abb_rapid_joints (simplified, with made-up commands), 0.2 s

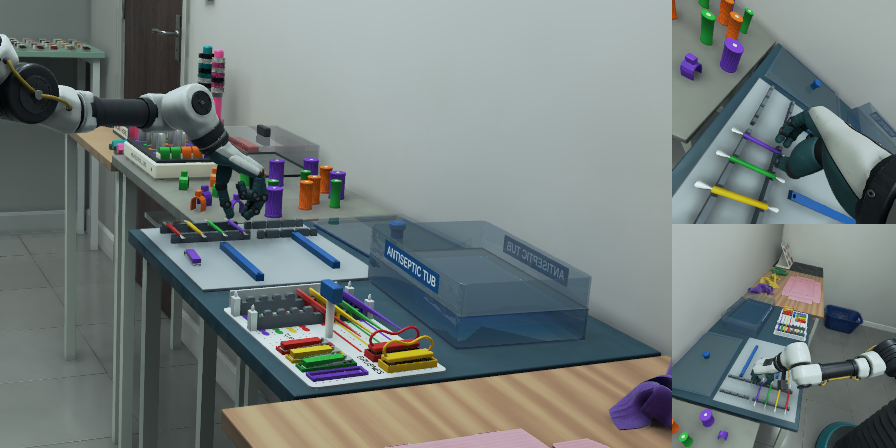R joints 35 4 50 -17 -54 33, 621 -316 50, -1 -1 -100, 88 -48 -1, 15, tips 15 32 124, 24 62 125, 6 62 125, -10 40 66, -21 39 60. Torso joints 448. Base. Camera -818 -1726 542, 75 61 -24, 64 -76 6
MoveAbsJ [35.0,3.9,50.4,-16.5,-53.6,33.1], v10, fine, tool0;
g_MoveTo 15.3;
Set_thumb [15.2,31.5,123.9];
Set_index [23.7,61.7,125.1];
Set_middle [6.1,62.0,125.3];
Set_ring [-9.8,40.1,66.4];
Set_little [-20.9,39.5,59.6];
Set_torso [447.7];
Set_base [0.0,0.0,0.0];

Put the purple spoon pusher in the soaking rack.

MoveAbsJ [37.5,2.8,45.4,-16.6,-50.1,31.6], v100, fine, tool0;
g_MoveTo 15.4;
Set_thumb [15.3,31.4,123.9];
Set_index [23.7,61.6,125.1];
Set_middle [6.0,61.5,125.9];
Set_ring [-10.3,40.1,66.2];
Set_little [-20.9,38.8,59.1];
Set_base [-0.2,0.1,0.0];
